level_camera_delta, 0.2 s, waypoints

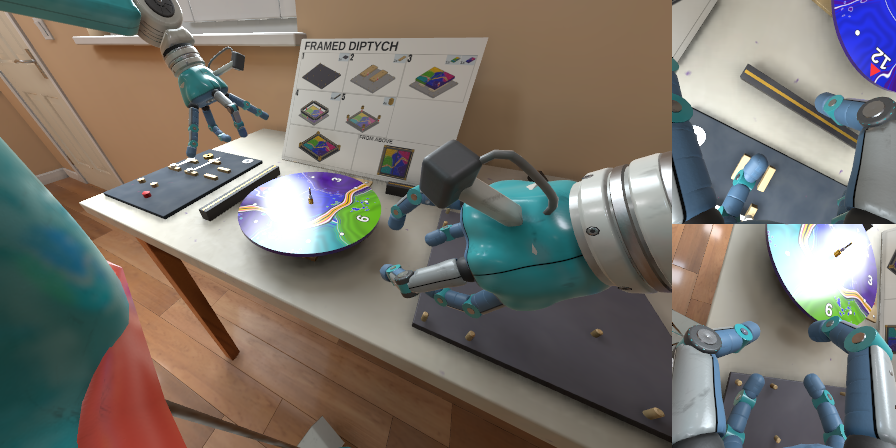R 80 165 156, -43 71 55, 78 -1 62, 56, tips 0 -35 123, 35 0 123, 0 35 123, -35 0 123. L -214 155 481, 42 89 -15, 70 -43 -57, 57, tips 0 41 121, 96 0 109, 0 -29 112, -92 0 112. Base. Head 42 39. Camera 1108, 0 63 78, 100 0 0

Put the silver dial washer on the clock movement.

R500500500500500500499t500499500i500500500m500500500r500500500 L496506518497487512488t500488491i500500500m500503500r496500496 E499500
